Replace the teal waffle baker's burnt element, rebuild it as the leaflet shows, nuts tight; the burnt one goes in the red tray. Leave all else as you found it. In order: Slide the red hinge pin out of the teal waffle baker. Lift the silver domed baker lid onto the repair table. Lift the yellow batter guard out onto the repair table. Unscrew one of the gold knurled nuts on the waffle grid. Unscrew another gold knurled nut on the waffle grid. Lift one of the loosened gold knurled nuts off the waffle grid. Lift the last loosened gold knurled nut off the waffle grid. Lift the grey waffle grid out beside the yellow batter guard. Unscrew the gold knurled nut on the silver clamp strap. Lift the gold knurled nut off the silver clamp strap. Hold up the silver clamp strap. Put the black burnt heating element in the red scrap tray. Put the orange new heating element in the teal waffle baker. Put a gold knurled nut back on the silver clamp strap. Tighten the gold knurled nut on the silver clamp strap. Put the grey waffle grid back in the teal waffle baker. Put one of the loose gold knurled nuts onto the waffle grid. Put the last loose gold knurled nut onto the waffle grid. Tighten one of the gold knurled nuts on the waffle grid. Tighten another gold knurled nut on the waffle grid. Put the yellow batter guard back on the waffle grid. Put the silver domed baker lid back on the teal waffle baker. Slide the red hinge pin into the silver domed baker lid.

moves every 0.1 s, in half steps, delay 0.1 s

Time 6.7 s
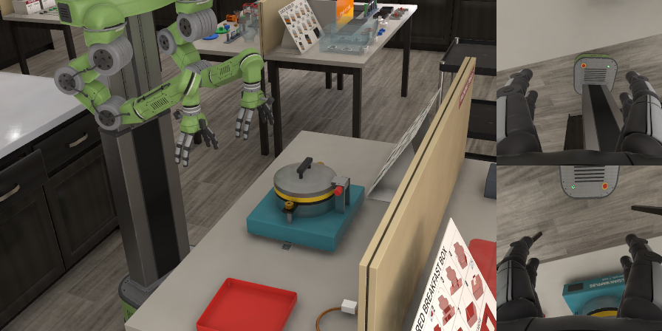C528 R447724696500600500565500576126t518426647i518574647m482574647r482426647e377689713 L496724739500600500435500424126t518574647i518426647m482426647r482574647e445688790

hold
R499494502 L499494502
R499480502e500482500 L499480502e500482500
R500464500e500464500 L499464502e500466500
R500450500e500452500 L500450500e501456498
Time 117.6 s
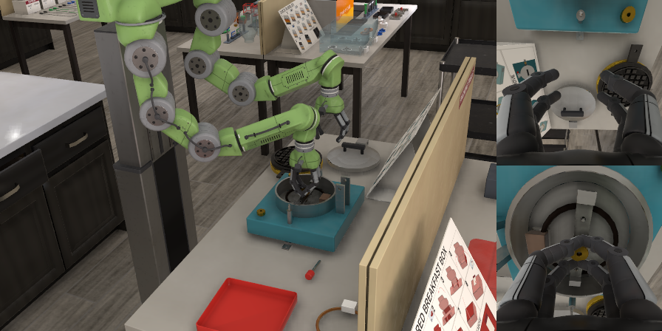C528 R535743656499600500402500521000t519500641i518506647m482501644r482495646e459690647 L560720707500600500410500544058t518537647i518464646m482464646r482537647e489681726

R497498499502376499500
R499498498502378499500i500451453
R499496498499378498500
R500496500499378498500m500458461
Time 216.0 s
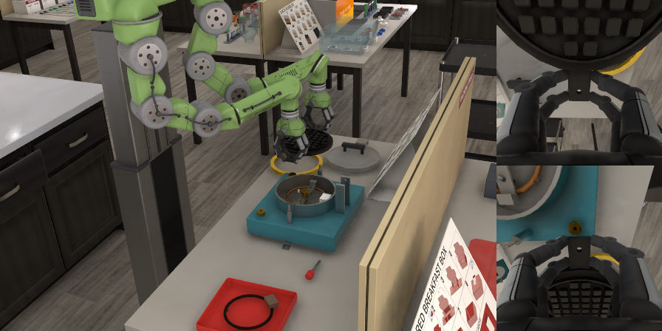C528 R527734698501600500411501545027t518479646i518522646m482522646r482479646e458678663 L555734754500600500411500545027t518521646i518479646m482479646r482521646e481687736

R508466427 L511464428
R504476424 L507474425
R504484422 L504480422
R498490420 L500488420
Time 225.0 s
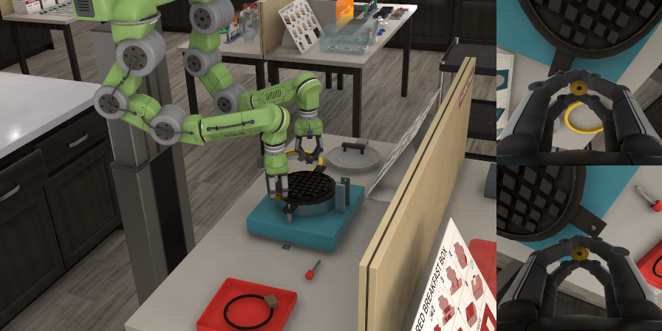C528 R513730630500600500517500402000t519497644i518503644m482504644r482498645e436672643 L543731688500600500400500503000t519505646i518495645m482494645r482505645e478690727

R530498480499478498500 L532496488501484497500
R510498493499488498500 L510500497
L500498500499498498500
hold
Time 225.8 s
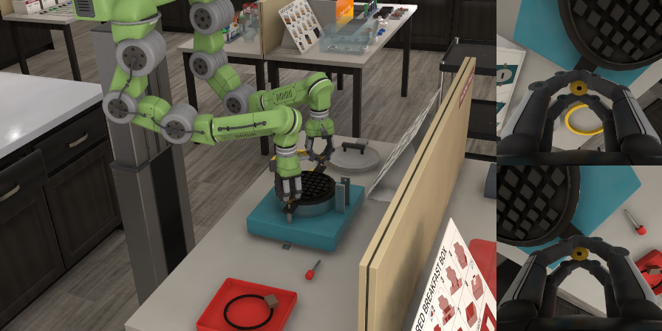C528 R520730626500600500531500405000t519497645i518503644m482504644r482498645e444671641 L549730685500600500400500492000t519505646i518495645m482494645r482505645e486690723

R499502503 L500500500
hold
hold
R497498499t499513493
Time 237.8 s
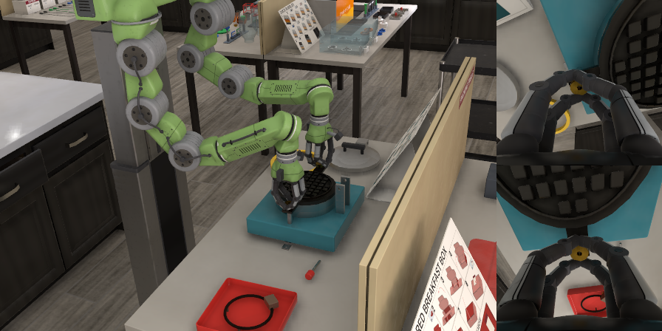C528 R520735626500600501585500447000t519496645i518504645m482506645r482497645e447694640 L549735685500600500428500431000t520497642i518492648m482499644r482507648e483673724

Lt498475481i500549456m500541463r500451456
R496496502500500500500 Lt498477484i500546461m500538468r500454461
Lt498477483i500547460m500539467r500453460
Lt498476483i500548459m500540466r500452459
Ri500455459r500544460 Lt498475481i500549456m500541463r500451456
Rt499524483i500464472m500464472r500535473 Lt499483489i500540470m500531476r500461470
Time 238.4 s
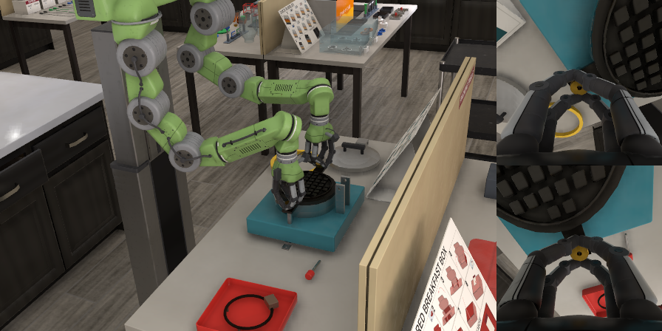C528 R520735626500600501571500429000t519496645i518504645m482505645r482497645e447694640 L549735685499600500415500448000t520498642i518492648m482499644r482507648e483672724

R498494501500498500500t499506496i500488492m500487492r500511493 L498494501500498500500t499501499i500516489m500508494r500484489
R498494501500496500500t499493501i500508501m500506501r500492501 Lt499515504i500497498m500489502r500504498
R496494502499488498500t499492502i500510502m500508502r500490502 L498496501500488500500t499516505i500495499m500486503r500508500
R496496502499448498500i500509502m500507502e498488501 L497496499500448500500
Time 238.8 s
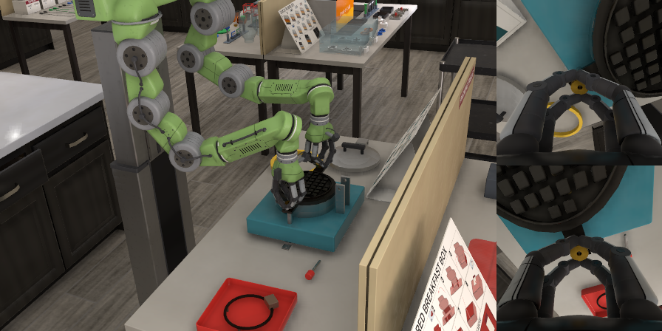C528 R520735626500600501572501431000t519492645i518506645m482508645r482493645e447694640 L549735685499600500415499447000t520505643i518491646m482497644r482506645e483672724

R498498501500406500500t500496501i500507501m500506501r500493501 L497498499500406500500t499507502m500490502r500507501
R497500499500382500500i500503500r500497500 L497500499500382500500t499502500i500498500m500496501
R499500498500378500500i500501500m500501500r500499500 L498500501500378500500t499500500m500499501r500501500e500512500
R500500500500378500500 L498500501500378500500t500499500m500501500
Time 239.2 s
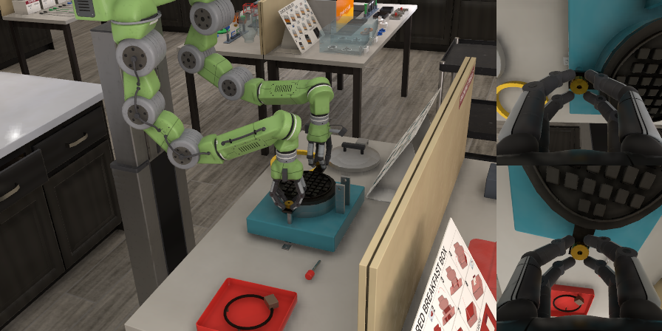C528 R520734626500600501600500492012t519486646i518515646m482514647r482486646e446691640 L549734685500600500468499405012t518515646i518487647m482485646r482515647e483674724

R498500501500378500500 L498500501500378500500
R496498502500376500500 L496498502500376500500
R496498502500376500500 L496498502500376500500
R498498501500378500500 L498500501500378500500
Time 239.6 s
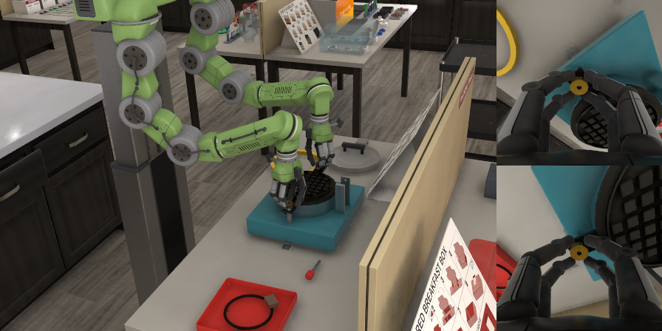C528 R520734626500600501569500572012t519486646i518514646m482514647r482486646e446689640 L549734685500600499553499416012t518514647i518486647m482486646r482514647e483677724

R497500499500378500500 L497500499500378500500
R498500501500378500500 L497498499500378500500
R498498501499378498500 L498498501500378500500
R498498501499378498500 L500498500500378500500
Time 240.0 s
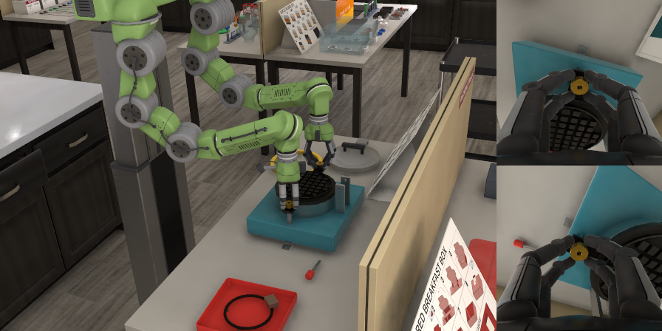C528 R520735626499600500487500599012t519486646i518514646m482514647r482486646e446686640 L549734685501600499599499488012t518514647i518486647m482486646r482514647e483681724

R498498501500378500500 L498500501501378502500
R498498501500378500500e498478501 L498498501501378502500
R498498501500378500500 L498498501500378500500
R497500499500378500500 L498498501500378500500
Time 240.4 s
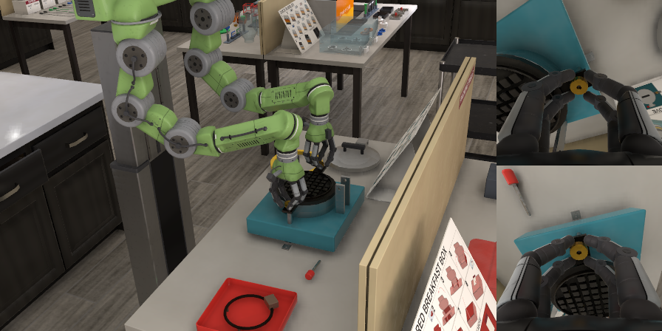C528 R520734626500600500421500562012t519486646i518514647m482514647r482486646e445682641 L549734685500600500579500561012t518514647i518486647m482486646r482514647e484685724

R498498501500378500500 L497500499500378500500
R498498501499378498500 L498500501500378500500e505508497
R498498501499378498500 L498498501500378500500
R497500499500378500500 L498498501500378500500
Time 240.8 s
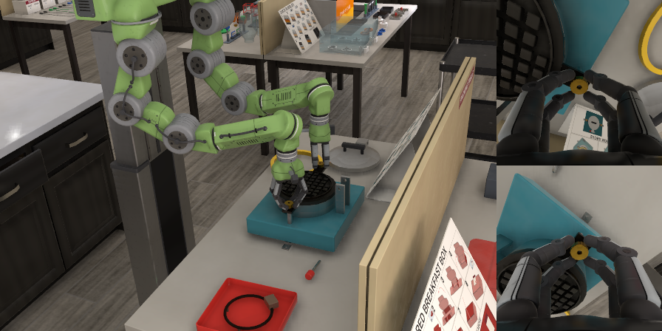C528 R520734626500600499406500467012t519486646i518514646m482514647r482486646e444679641 L549735685500600501491499600012t518514647i518486647m482486646r482514647e484688723

R498498501500378500500 L498498501500378500500
R498498501500378500500 L498500501500378500500
R498500501500378500500 L498498501500378500500
R498498501500378500500 L498498501500378500500
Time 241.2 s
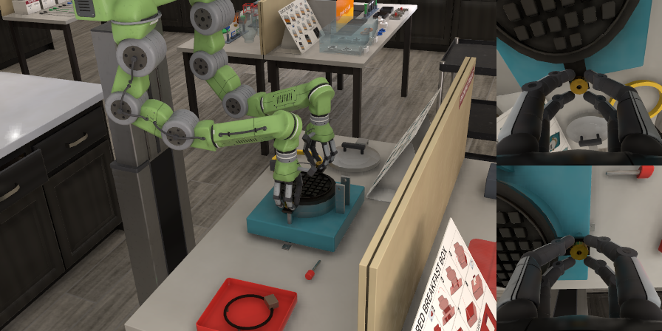C528 R520735626500600499466500406012t519486646i518514646m482514647r482486646e444676641 L549735685499600501417499556012t518514647i518486647m482486646r482514647e485690723

R497498499500386500500 L498498501500386500500
R496498500500426500500 L498498501500426500500
hold
R498500501
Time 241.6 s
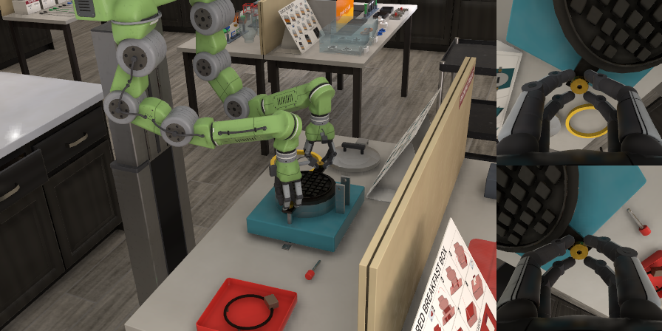C528 R520734626500600500531500405012t519486646i518514646m482514647r482486646e444673641 L549734685499600500400499493012t518514647i518486647m482486646r482514647e486693723

hold
Rt500502500i500497500m500497500r500503500 L498500501t500497500i500503500m500502500r500497500
Rt500505500i500495500m500494500r500505500 L497502499499502498500t500495500i500505500m500505500r500495500
R500500500502502499500 L497504499t500495500i500505500r500495500
R500500500502504499500t500505500i500495500m500494500r500505500 L497502499499502498500t500495500i500505500m500505500r500495500
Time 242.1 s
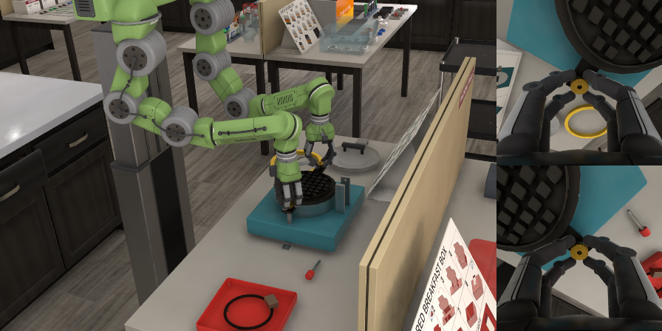C528 R520735626500600500531500405008t519488646i518512647m482512647r482488647e444673641 L549735685500600500400500493007t518511647i518488647m482488647r482512647e485693723

R498500501500504500500t500505500i500495500m500494499r500505500 L498500501499504498500t500495500i500505500m500505500r500495500
Rt500505500i500495500m500499499r500505500 L498500501500504500500t500495500i500505500m500499500r500494500
R498500501500512500500t500507497i500490496m500488495r500511496 L498500501500512500500t500493497i500511495m500511495r500488495
R500500500500552500500t500521488i500470482m500468481r500530482 L498498501500552500500t500480488i500530482m500530482r500471482
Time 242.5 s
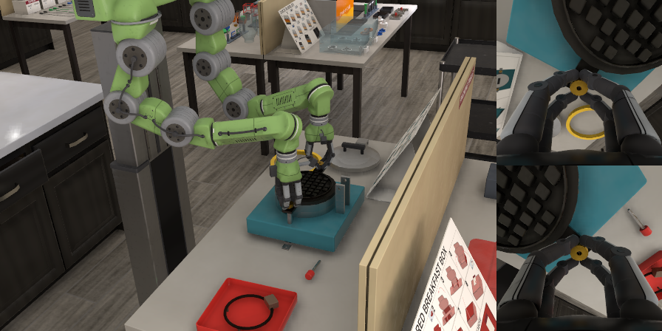C528 R520735626500600500529500404000t519493647i518508647m482508647r482492647e444673641 L549735685500600500400500496000t519507647i518492647m482491647r482508647e485693723

R500500500500594500500t500528481i500461471m500458470r500539471 L498498501500594500500t500471481i500540470m500541472r500461471
R500498500500616500500t499528481i500460470m500462471r500537471 L500498500500616500500t499471481i500541469m500540471r500461470
R498496501500624500500t499529479i500459466m500458465r500540466 L498498501499622498500t499469478i500544463m500542466r500458465e496480502
R498496501500624500500t499532476i500456461m500455460r500544461 L498496501499622498500t499469476i500546459m500542463r500455460
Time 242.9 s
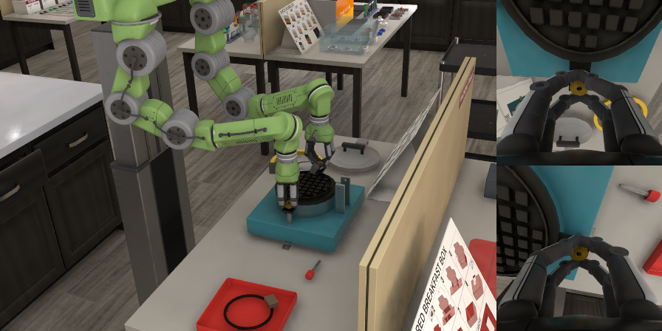C528 R520735626500600500473500404000t519497645i518504645m482503645r482497645e444676641 L549735685500600500413500550000t519502645i518495646m482498644r482504645e485692723

R500496500499622498500t499533474i500455458m500454457r500545458 L498498501500622500500t499467474i500547456m500544460r500454457
R500498500499622498500e503508501 L498498501500622500500
R500496500500622500500i500455458 L498498501500624500500t499468474i500548455
R500496500500622500500 L498498501499624498500r500453456
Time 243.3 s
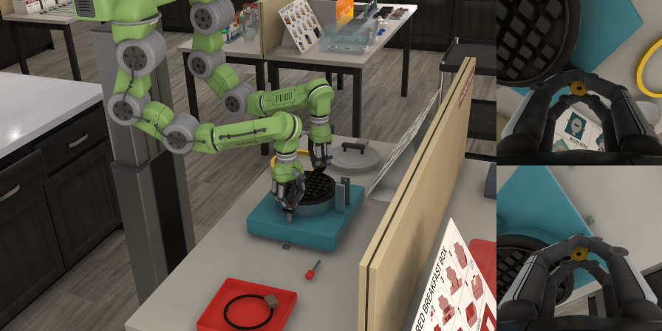C528 R520735626501600500408501461000t520498645i518504645m482503645r482497645e444679641 L549735685499600499484500599000t519502645i518494646m482497644r482505646e484688724

R500498500498622501500 L498498501499622498500m500544460
R500498500498622501500 L498498501502622499500m500542461
R498498501500624500500 L498498501502622499500t499472478
R498498501500622500500m500453456 L498498501500622500500
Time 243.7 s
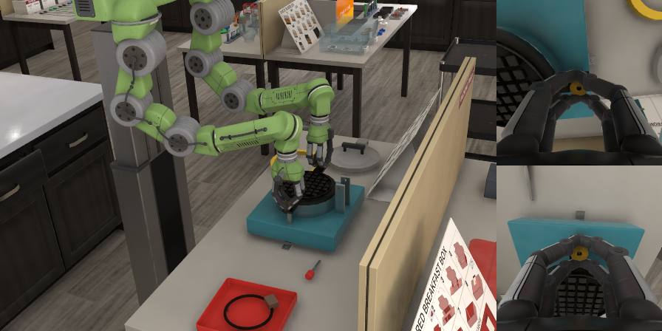C528 R520735626500600500412500547000t520497645i518504645m482504646r482497645e445682641 L549735685499600500567500574000t519498642i518494647m482499643r482504646e484685724

R498496501500622500500 L498498501500622500500i500549454
R498498501500622500500 L498498501500622500500i500549453
R498498501500622500500i500454457 L498498501499622498500
R498498501500622500500m500453455 L498498501499622498500
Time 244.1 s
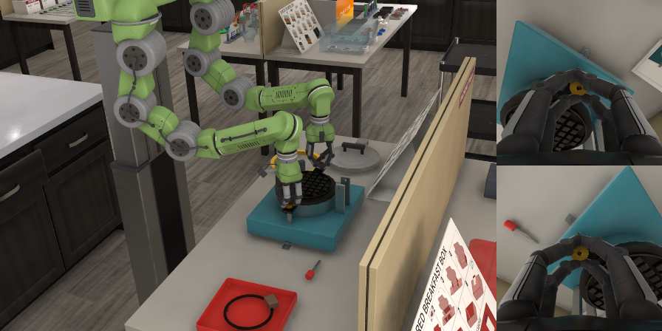C528 R520735626500600500470500595000t520498644i518504646m482504646r482498645e445685640 L549735685499600501600501506000t520498642i518493647m482498643r482505646e484682724

R498498501500622500500r500544459 L498498501500622500500
R498498501500622500500 L498498501500622500500r500452454
R498498501500622500500i500453456 L498498501500622500500e498476501
R498498501500622500500 L498498501500622500500t498473479i500551452
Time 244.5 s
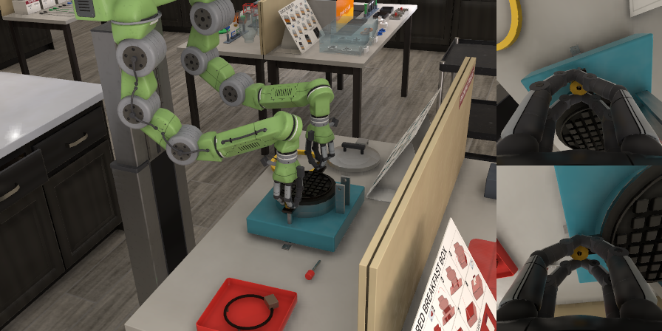C528 R520735626500600500564500577000t520498644i518505646m482504646r482498644e446688640 L549735685500600501559501419000t520498641i518492648m482499643r482506647e483679724

R498498501500622500500 L498498501500622500500
R498498501500622500500 L499498503500622500500
R500498500500622500500m500452454 L498498501498622501500
R500498500500622500500 L498498501498622501500
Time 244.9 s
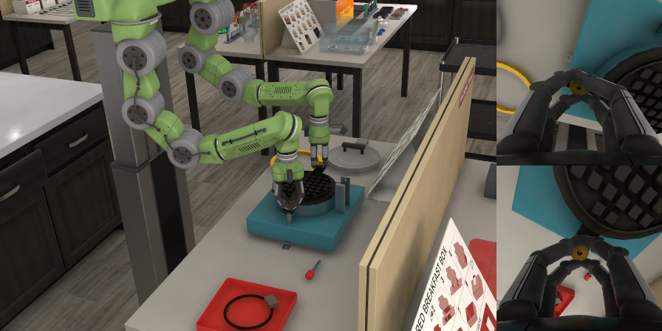C528 R520735626500600500600500499000t520498644i518506646m482505647r482498644e447691640 L549735685500600501474501403000t520498641i518492648m482499643r482506647e483675724

R500498500500614500500 L500498500500614500500
R500498500500574500500m500451453 L500498500500572500500r500453455
L500498500500528500500
hold
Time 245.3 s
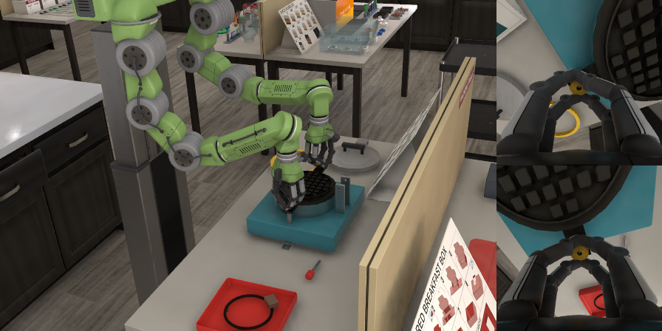C528 R520735626500600501572501431000t520498644i518506646m482504647r482499644e447693640 L549735685500600500416500446000t520498641i518492648m482499643r482505646e483672724

hold
R500496500m500452454r500542460 Li500550453m500541462r500453455
R500496500499496498500t498523484i500462470m500461469r500533474 L498496501500496500500t499482487i500541467m500532475r500461469
R500496500t499504497i500485491m500486490r500510494 Lt499500500i500517489m500509495r500485490
R500496500500488500500t499490502i500505500m500506499r500490502 L498496501500488500500t499514505i500497498m500489503r500505499
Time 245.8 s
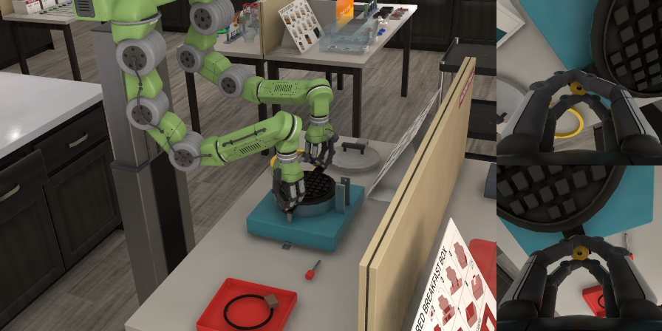C528 R520735626500600501571501430000t520498644i518506646m482505647r482498644e447693640 L549735685500600500414500448000t520498642i518492648m482499643r482507647e483672724

R500496500500448500500t499488503i500509501m500508499r500488503 L497496499500448500500t499515505i500494499m500487504r500506499
R498494501500404500500t499489503i500511502r500488503 L497496499499404498500t499513504i500495499m500487503r500509501
R496496502500380500500t499492502i500509501m500508501r500490502e496482502 L498498501499382498500t499508502m500489503r500508502
R496500502500376500500t500497500i500503500m500503500r500495501 L498500501500376500500t500502500
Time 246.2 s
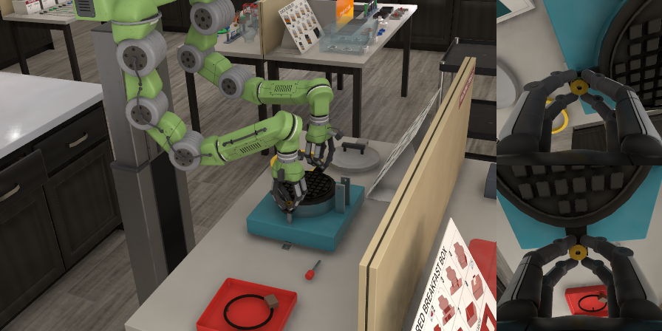C528 R520735626500600500591500459008t519488646i518511646m482512646r482489646e447692640 L549735685500600500438500421008t519512646i518488647m482489646r482512646e482674724

R498500501500378500500t500500499r500499500 L498500501501376502500m500499500r500501500
R498500501500378500500t500501500m500499500 L498500501501378502500
R498500501500378500500t500501500r500502500 L500498500500378500500
R498500501500378500500 L498498501500378500500m500501500r500499500
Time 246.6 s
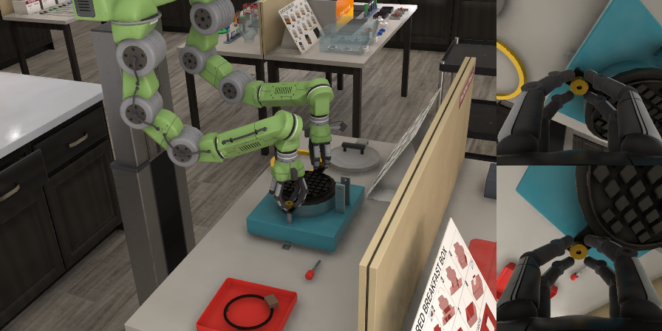C528 R520734626500600500594500535014t519485646i518515647m482515646r482484647e446689640 L549735685500600500512500401012t519514646i518486646m482484647r482515647e483677724

R498498501500378500500r500501500 L497498499500378500500
R496498502500376500500 L496500502500378500500
R498498501500378500500 L498498501500378500500
R497500499500378500500 L498498501500378500500e504508498
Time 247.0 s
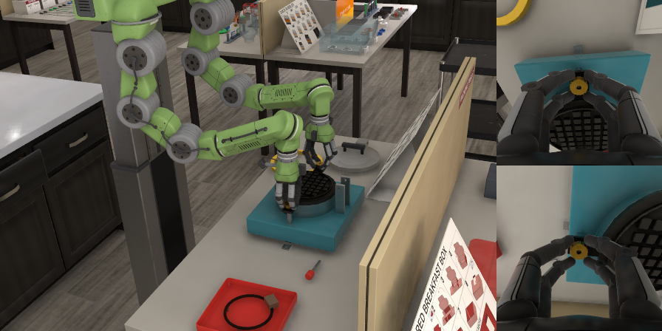C528 R520735626499600500520500598013t519486647i518515647m482514646r482486647e446686640 L549735685500600500590500456012t519514646i518486646m482486647r482514647e483681724

R498498501499378498500 L498498501500378500500
R498498501499378498500 L497500499501378502500
R498498501500378500500e498478501 L497498499500376500500
R497500499500378500500 L498498501500376500500
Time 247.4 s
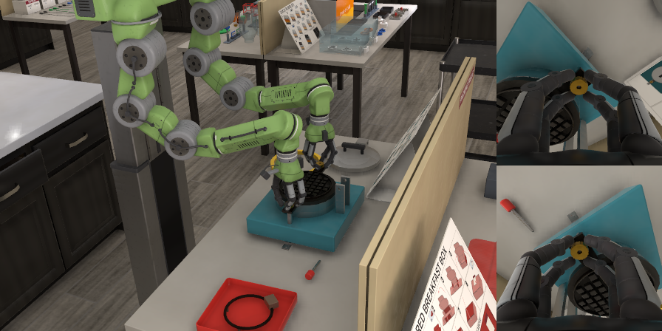C528 R520735626500600500437500578013t519486647i518515647m482514646r482486647e445684641 L549735685500600500591500542012t519514646i518486646m482486647r482514647e484684724

R498500501500378500500 L498500501500378500500
R498498501500378500500 L498500501500378500500
R498498501500376500500 L498498501500378500500
R497498499499376498500 L498498501500378500500
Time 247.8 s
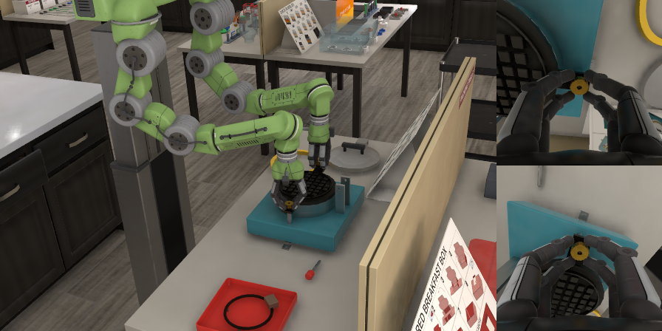C528 R520735626500600500400500500013t519486647i518515647m482514646r482486647e445680641 L549735685500600500524500597012t519514646i518486646m482486647r482514647e484687724

R497498499499378498500 L498500501500378500500
R498498501500378500500 L498498501500378500500
R498498501500378500500 L498498501498378501500
R498500501500378500500 L498500501500378500500
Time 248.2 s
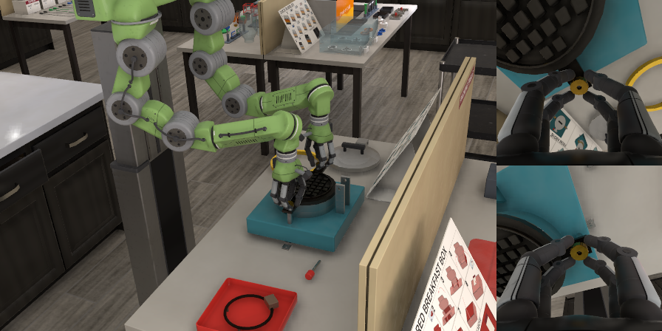C528 R520735626500600500438500422013t519486647i518515647m482514646r482486647e444676641 L549735685500600500439500580012t519514646i518486646m482486647r482514647e485690723

R498500501500378500500 L498500501500378500500
R498498501500386500500 L498498501500386500500
R498498501500426500500 L498498501500426500500
hold
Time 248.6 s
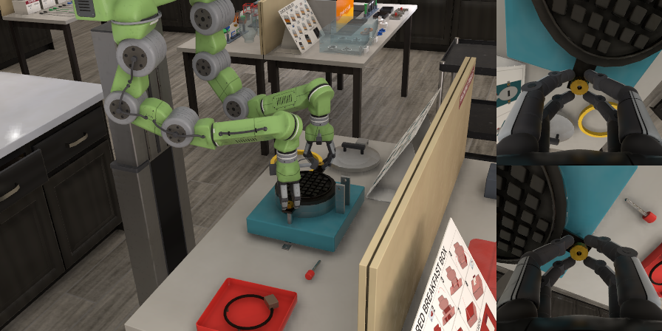C528 R520735626500600500519500402013t519486647i518515647m482514646r482486647e444673641 L549735685500600500400500505012t519514646i518486646m482486647r482514647e485693723

hold
hold
R497500499t500505500i500495500m500495500r500506500 Lt500496500i500505500m500505500r500495500
R496500500500502500500 L497500499499502498500
R496500500500504500500t500505500i500495500r500506500 L497500499499504498500t500496500m500505500r500495500
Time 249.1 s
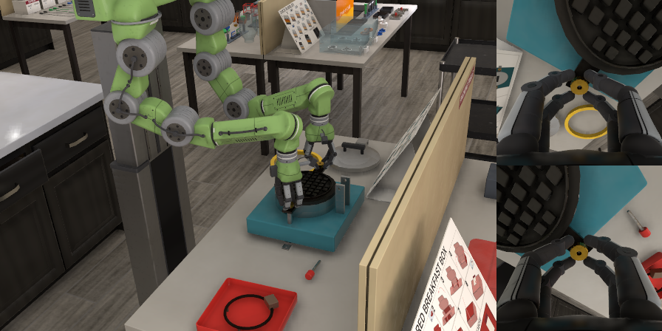C528 R520735626500600500531500405011t519487647i518514647m482513646r482487647e444673641 L549735685500600500400500493011t519513646i518486646m482486647r482513647e485694723

R498500501500504500500t500505500i500495500m500495500r500506500 L498500501500504500500t500496500i500505500m500506500r500494500
R498500501500504500500t500505500i500495500m500495500r500505499 L498500501500504500500t500496500i500505500
R497500499500512500500t500505500i500500499m500495500 L498500501500512500500t500496500i500505500m500501499r500495499
R497500499500552500500t500515493i500478489m500479489r500523488 L498500501500552500500t500500499i500502499m500503498
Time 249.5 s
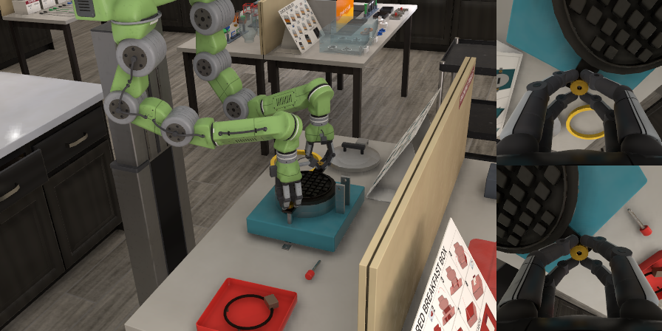C528 R520735626500600500529500404001t519492647i518509647m482508647r482492648e444673641 L549735685500600500400500496000t519508646i518492647m482492647r482508648e485694723

R497500499500594500500t500526483i500463475m500464475r500538474 L498500501500594500500t500486492i500521488m500523487r500477487
R498498501500616500500t499531478i500457467m500458466r500544465 L498498501500616500500t499475484i500537473m500539474r500461472e498482501
R498498501500622500500t499533475i500455462m500455461r500546459 L498498501500622500500t499466474i500547456m500548456r500452454
R498498501499624498500t499534472i500453457m500453455r500548454e500510500 L497496499500624500500i500546457m500546457r500452455
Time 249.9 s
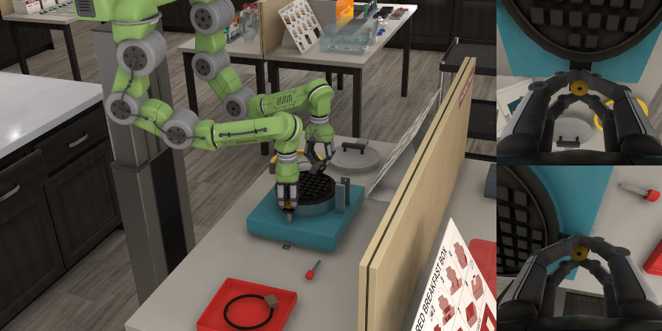C528 R520735626500600500473500404000t519496646i518506645m482505646r482496646e444675641 L549735685500600500413500550000t519505645i518495646m482495645r482506646e485692723

R498496501499622498500m500453456 L498496501499622498500m500545459
R498496501500622500500t499534473 L498496501499622498500t499471478i500545459
R498498501500624500500r500547455 L498496501500622500500
R497498499500624500500 L498496501500622500500t499473480i500546458
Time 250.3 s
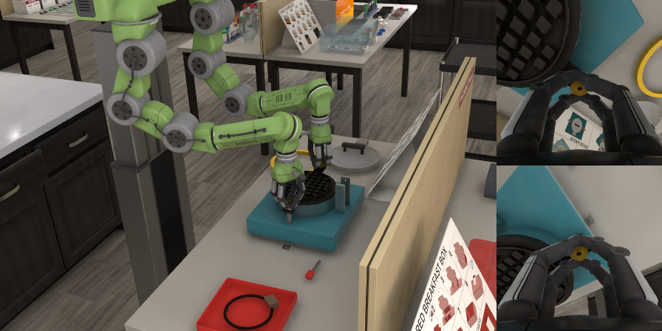C528 R520735626500600500408500461000t519497645i518505645m482505646r482496646e444678641 L549736685500600499484501599000t519500642i518495646m482497645r482505646e484689724

R497496499500622500500 L498496501500622500500i500546457
R499496498498622501500 L498496501500622500500
R499498498498622501500 L498496501499624498500
R497498499500622500500 L498496501499624498500i500547456
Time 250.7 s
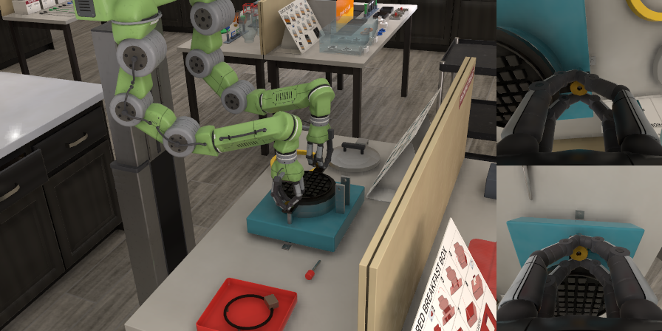C528 R520735626500600500412500547000t519497645i518506645m482505646r482496646e444682641 L549735685499600500567501575000t519500642i518494646m482497645r482505646e484686724

R497496499500622500500 L498496501501622497500e498478501
R497496499500622500500 L498496501502622499500
R497498499498622501500 L498496501500622500500
R497498499500624500500 L498496501500622500500
